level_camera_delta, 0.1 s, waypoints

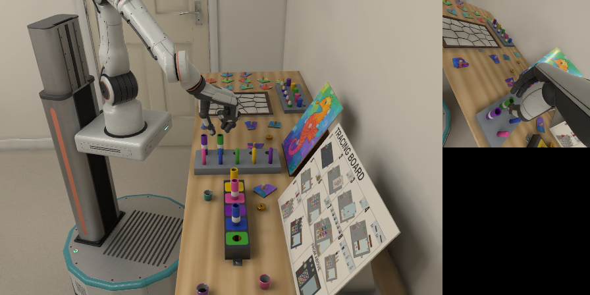R -20 638 1180, 3 100 2, 86 -4 51, 29, tips 21 42 176, 33 91 178, 9 92 178, -14 57 94, -31 55 85. Base. Camera 766, -1 52 86, 100 2 0

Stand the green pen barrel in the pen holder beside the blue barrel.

R499499501500500499499t500499500i500500500m500500500r500501499l500500500 B500500500
